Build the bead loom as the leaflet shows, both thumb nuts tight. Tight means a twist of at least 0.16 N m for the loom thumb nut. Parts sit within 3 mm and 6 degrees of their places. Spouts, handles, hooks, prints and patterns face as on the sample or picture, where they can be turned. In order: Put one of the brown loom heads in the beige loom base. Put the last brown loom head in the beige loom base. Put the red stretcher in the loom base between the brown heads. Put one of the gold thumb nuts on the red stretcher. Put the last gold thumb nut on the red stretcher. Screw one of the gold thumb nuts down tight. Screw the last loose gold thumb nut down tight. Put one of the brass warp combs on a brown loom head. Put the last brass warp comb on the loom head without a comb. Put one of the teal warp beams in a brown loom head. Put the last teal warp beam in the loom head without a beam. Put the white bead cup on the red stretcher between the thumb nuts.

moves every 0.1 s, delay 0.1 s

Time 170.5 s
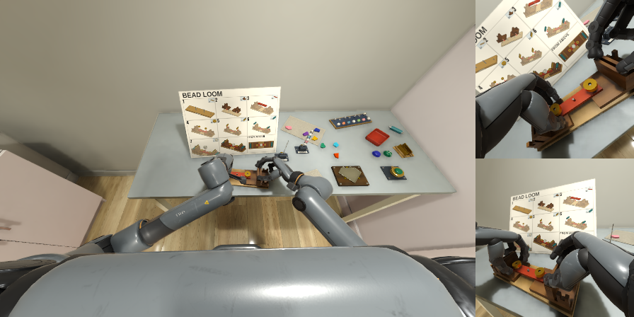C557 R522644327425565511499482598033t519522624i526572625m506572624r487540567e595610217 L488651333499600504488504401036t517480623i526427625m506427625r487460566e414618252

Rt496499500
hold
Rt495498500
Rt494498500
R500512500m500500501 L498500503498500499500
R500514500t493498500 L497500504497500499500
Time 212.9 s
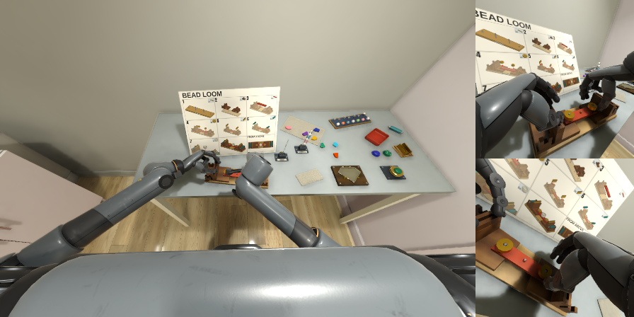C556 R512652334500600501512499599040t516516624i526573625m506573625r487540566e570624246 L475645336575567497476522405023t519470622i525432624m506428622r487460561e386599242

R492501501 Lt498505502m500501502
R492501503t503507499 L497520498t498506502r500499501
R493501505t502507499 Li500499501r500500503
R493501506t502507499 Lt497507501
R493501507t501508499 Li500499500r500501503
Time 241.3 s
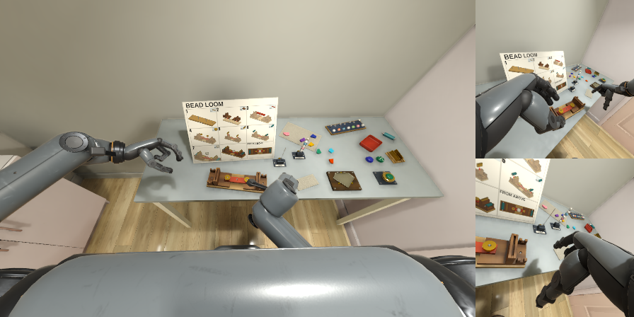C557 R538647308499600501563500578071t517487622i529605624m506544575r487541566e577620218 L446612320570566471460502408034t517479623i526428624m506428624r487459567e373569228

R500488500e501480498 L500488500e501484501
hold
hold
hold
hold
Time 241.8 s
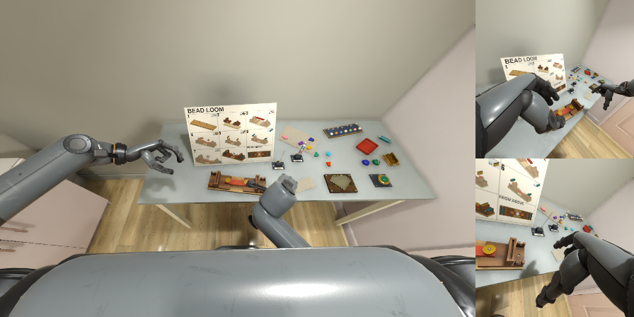C557 R538649308499600501563500578071t517487622i529605624m506544575r487541566e577619217 L446614320570565471460502408034t517479623i526428624m506428624r487459567e373569228

hold
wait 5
B500500502
B500500507
B500500514
B500500522
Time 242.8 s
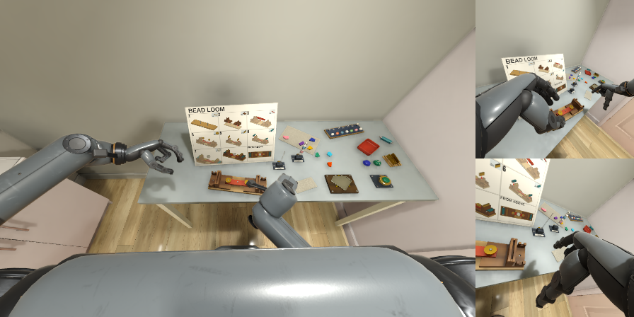C557 R538649308499600501563500578071t517487622i529605624m506544575r487541566e577619217 L446614320570566471460502408034t517479623i526428624m506428624r487459567e373569228

B500500529
L499500499 B500500536
B500500542
B500500548
B500500554
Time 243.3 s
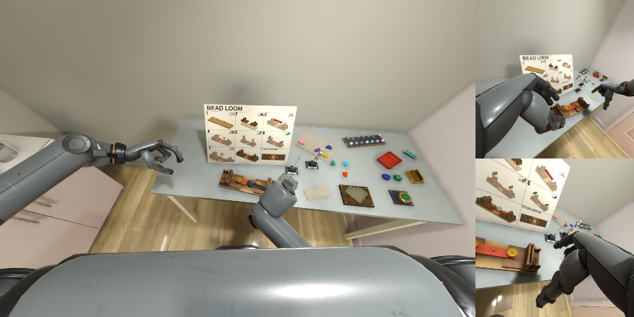C557 R538649308499600501563500578071t517487622i529605624m506544575r487541566e577619216 L446614319570566471460502408034t517479623i526428624m506428624r487459567e373569230

B500500559
B500500564
R499500500 B500500569
B500500573
L499500499 B500500576
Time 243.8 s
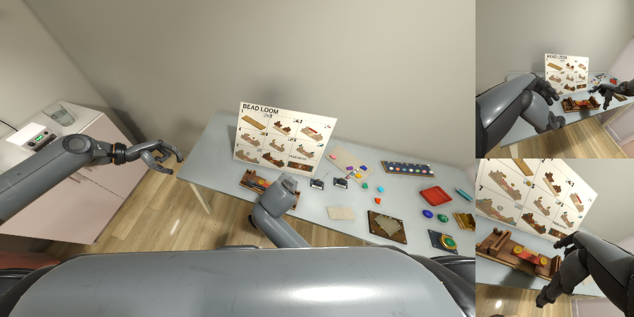C557 R538649308499600501563500578071t517487622i529605624m506544575r487541566e577620215 L446614319570566471460502408034t517479623i526428624m506428624r487459567e373569231

B500500579
B500500582
B500500584
B500500585
B500500585
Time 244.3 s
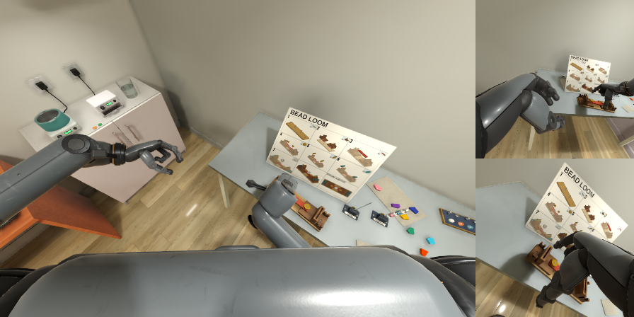C557 R538649308499600501563500578071t517487622i529605624m506544575r487541566e577620217 L446614319570565471460502408034t517479623i526428624m506428624r487459567e373569228

B500500586
B500500584
B500500584
B500500582
B500500579
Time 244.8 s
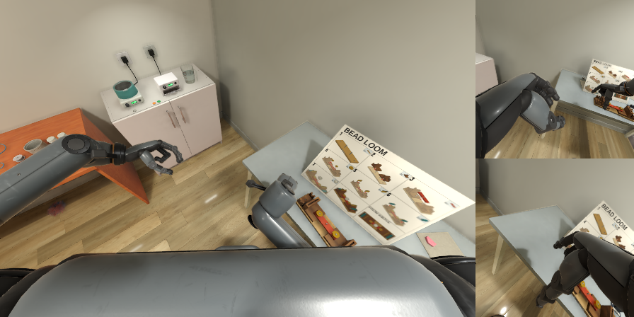C557 R538649308499600501563500578071t517487622i529605624m506544575r487541566e577620217 L446614319570565471460502408034t517479623i526428624m506428624r487459567e373569228

B500500575
B500500571
L501499500 B500500566
B500500561
B500500557
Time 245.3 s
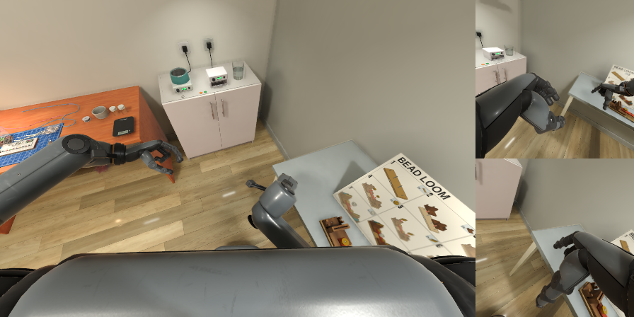C557 R538649308499600501563500578071t517487622i529605624m506544575r487541566e577620216 L446614319570565471460502408034t517479623i526428624m506428624r487459567e373569231

B500500551
B500500545
B500500538
R501500500 L501500500 B500500532
B500500525
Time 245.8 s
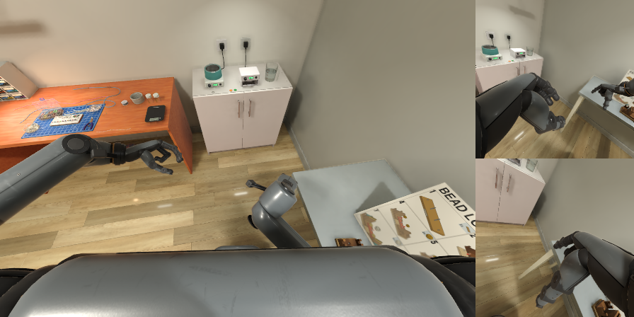C557 R538649308499600501563500578071t517487622i529605624m506544575r487541566e577620217 L446614319570565471460502408034t517479623i526428624m506428624r487459567e373569228

L501500501 B500500518
R501500499 L501500501 B500500511
hold
B494500500
B484500499
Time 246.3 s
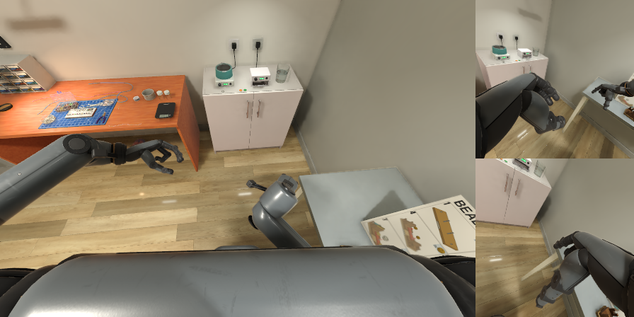C557 R538649307499600501563500578071t517487622i529605624m506544575r487541566e577619216 L446614319570565471460502408034t517479623i526428624m506428624r487459567e373569227

B473500499
B463500500
R500498496 B453500500
B446500500
B441500500
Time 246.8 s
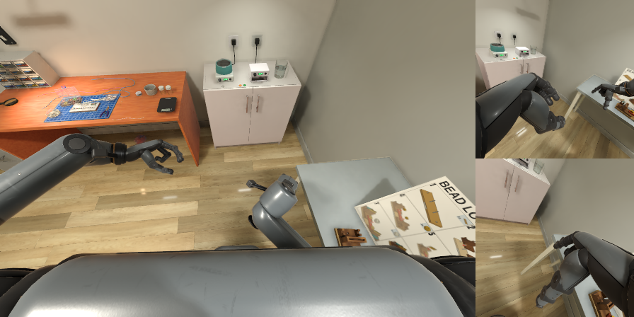C557 R538649308499600501563500578071t517487622i529605624m506544575r487541566e577619217 L446614320570565471460502408034t517479623i526428624m506428624r487459567e373569228

B436500500
B434500501
B432500501
B434500501
B437500500
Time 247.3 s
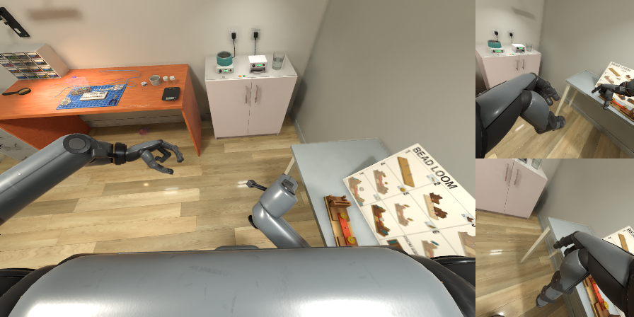C557 R538649308499600501563500578071t517487622i529605624m506544575r487541566e577619221 L446614320570566471460502408034t517479623i526428624m506428624r487459567e373569232

B442500500
B448500500
B456500500
B466500500
B475500500
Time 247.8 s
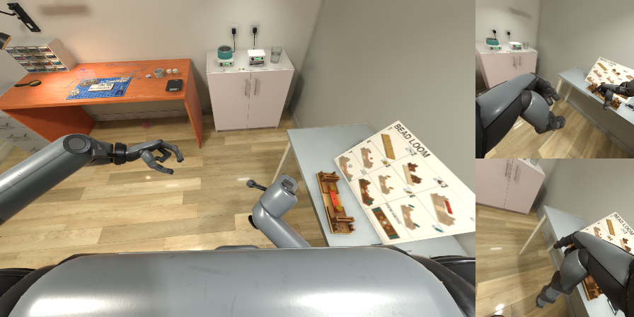C556 R538649308499600502563499578071t517487622i529605624m506544575r487541566e577620220 L446614320570566471460502408034t517479623i526428624m506428624r487459567e373570231

B486500500
B495500499
B500500492
B501500480
R501500500 B500500467
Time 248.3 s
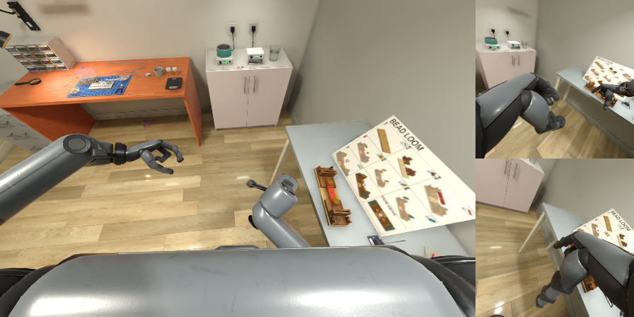C557 R538649308499600501563500578071t517487622i529605624m506544575r487541566e577619217 L446614319570565471460502408034t517479623i526428624m506428624r487459567e373569227

L502499499 B500500456
B500500448
B500500440
R501500501500501500500 B500500433
B500500427
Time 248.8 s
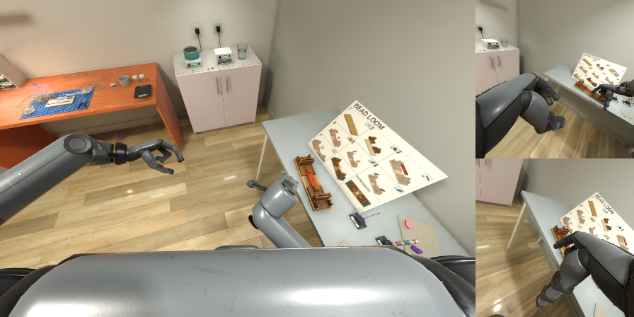C557 R539649307499600501563500578071t517487622i529605624m506544575r487541566e577619217 L446614320570565471460502408034t517479623i526428624m506428624r487459567e373569228

L501500500 B500500423
B500500421
B500500420
B500500422
B500500425
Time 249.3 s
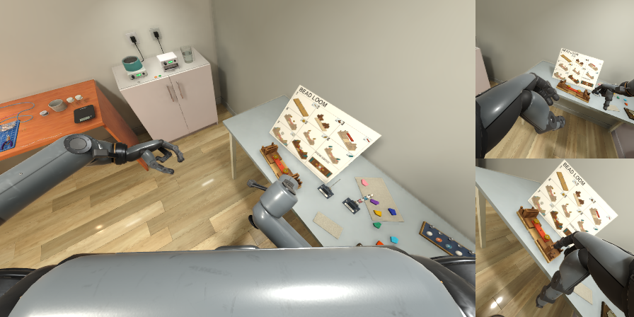C557 R539649307499600501563500577071t517487622i529605624m506544575r487541566e577619217 L447614320570566471460502408034t517479623i526428624m506428624r487459567e373569228

B500500430
B500500436
B500500444
B500500454
R499500500 L499500500 B500500465
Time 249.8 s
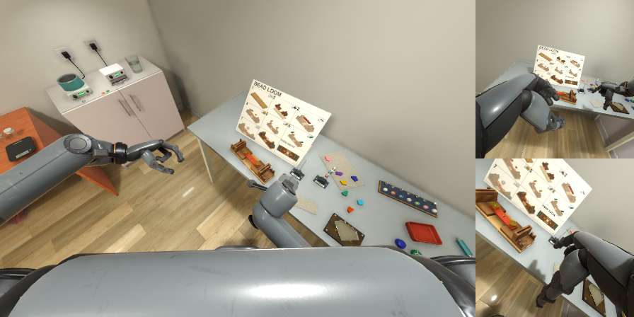C557 R539649307499600501563500577071t517487622i529605624m506544575r487541566e577619218 L447614320570566471460502408034t517479623i526428624m506428624r487459567e373569226

B500500475
B500500486
R499500500 L499500499
hold
hold
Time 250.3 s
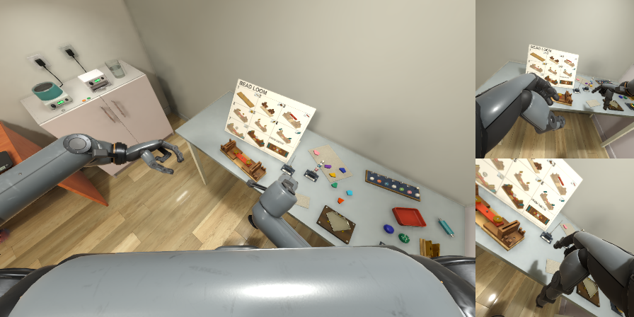C557 R538649308499600501563500577071t517487622i529605624m506544575r487541566e576620217 L446614320570566471460502408034t517479623i526428624m506428624r487459567e373569228

hold
R500500500500499500500
hold
hold
hold
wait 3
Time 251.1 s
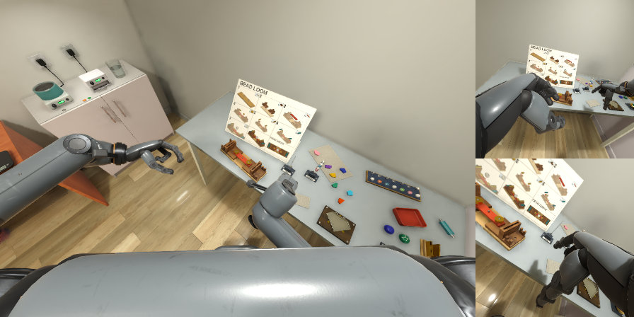C557 R538649308499600501563500578071t517487622i529605624m506544575r487541566e577619217 L446614320570566471460502408034t517479623i526428624m506428624r487459567e373570228

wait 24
R504492501t499508502i499494502
R510484503t500514502i499488502
R521481507t500516501i499486501
R534481510i499490499
R545485513t500503500i500499499
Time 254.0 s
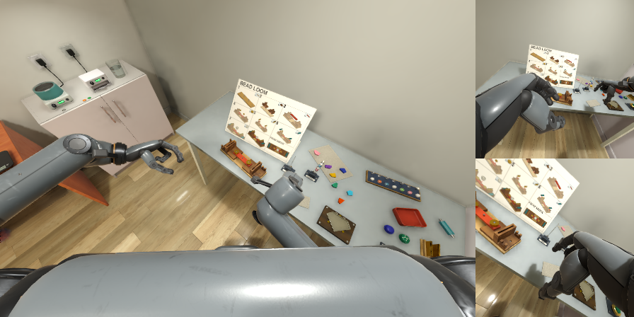C557 R543644309499600502563499578052t517500624i528593626m506544575r487541566e578619218 L446614320570565471460502408034t517479623i526428624m506428624r487459567e373570228

R552490515t500502500i500501500e522490497
R554495516t500501500i500498500e522488496
R555498516e519489496
R555499516e516490497
R555499516e515491500
